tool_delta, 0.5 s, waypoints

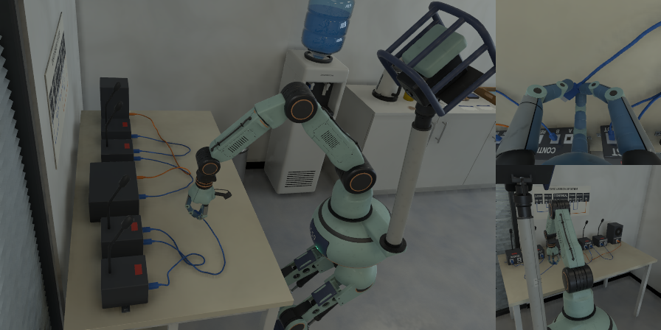R -35 1010 1198, -6 99 11, -51 6 -86, 9, tips 0 -18 147, 7 7 144, -6 8 144. Base. Camera 1821, 8 54 84, 99 -14 0

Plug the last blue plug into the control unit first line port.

R416515508497495437491t500517492i487490490m513488490
